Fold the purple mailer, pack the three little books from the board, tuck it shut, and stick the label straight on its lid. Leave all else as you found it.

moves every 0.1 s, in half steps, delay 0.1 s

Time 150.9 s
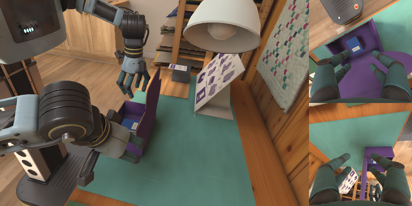C536 R492590320529586541408515536045t518469631i519531631m481531631r481469631e401550282 L491585388501600499569500572043t518531631i519472630m481471631r481529631e480544463

R532498499503498492500 L521408508502580501500t500500501i500498500m500499500r500501500e518414502
R532498502 L529408499502578501500t500501501i500495501m500495501r500505501e514420485
R531500503503502495500 L538414493502578501500t500499500i500500501m500500501r500500501e510424480
R531500503503502495500 L547432490500576500500t500494499i500509499m500509499r500491499
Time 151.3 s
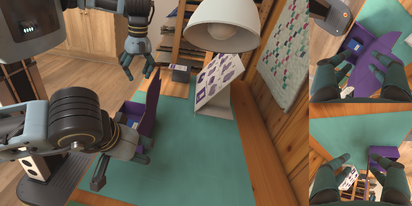C536 R497589319532584543408518533045t518469631i519531631m481531631r481469631e404552284 L494570390500600500595500532044t518531631i519471631m481471631r481529631e484529464

R531500503503504495500 L558452487500572500500t500495500i500504500m500504500r500496500
R530500505503504495500 L572474484500560500500t500499500i500501500m500501500r500498500
R528500504 L577492483500550500500t500493499i500509498m500509498r500491498
R527502503502502497500 L558512487498532499500t500496500i500503500m500503500r500497500
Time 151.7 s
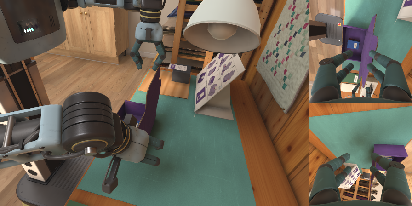C536 R503590319535582544409520535045t518469631i519531631m481531631r481469631e408554286 L504561387499600500599501490035t518526631i519475631m481475631r481525631e484522459

R522502502500502496500 L529528495t500494498i500508498m500508498r500492498
R518500505 L509544501t500497500i500502501m500502501r500499501
R514500504 L500550504t500497499i500505499m500505499r500495499
R512500508 L498544503t500491498i500513496m500514496r500486496
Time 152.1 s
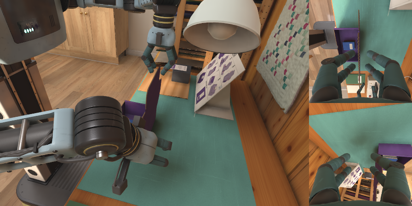C536 R508590319537581545409521536045t518469631i519531631m481531631r481469631e411555288 L511564385499600500597501476023t518521630i519481630m481481630r481518630e484523456

R511502512 L498534503t500497501i500502501m500503501r500497501
R509502520 Li500501502m500501502r500499502
R507502526 Lt500500502i500499503m500499503r500501503
R504500531 Lt500497501i500502501m500502501r500498501
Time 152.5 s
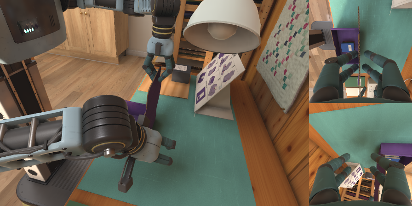C536 R510591321537581545409522537045t518469631i519531631m481531631r481469631e413555289 L512571385500600500597500476014t518516630i519486630m481487630r481513630e484526456

R503500535 Lt500496500i500504500m500504500r500496500
R501500539 Lt500495500i500505500m500505500r500495500
R501502539 Lt500495500m500505500r500495500
R499502528 Lt500495500i500504500m500505500r500495500
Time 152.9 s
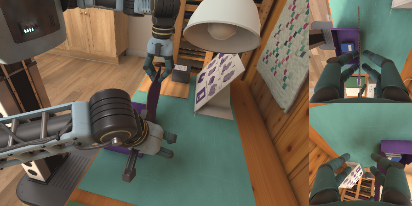C536 R511591326537581544409522537045t518469631i519531631m481531631r481469631e415556291 L511571385500600500597500476008t518513631i519489631m481489631r481510631e484526457

Lt500495500i500505500m500505500r500495500
L497500501t500495500i500499500m500500499r500500499
Lt500495498i500508497m500509496r500490496
R499498502 Lt500488493i500520489m500521488r500479488
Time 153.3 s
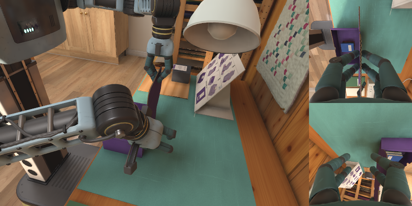C536 R511592329538581544410522537045t518469631i519531631m481531631r481469631e416557291 L511571385500600500597500476000t518508632i519491632m481492632r481508632e484526457

Lt500482488i500530480m500531480r500470480
L499500502i500530480r500470480
R493498503 L499502502i500529481
R470500509 Lr500471481
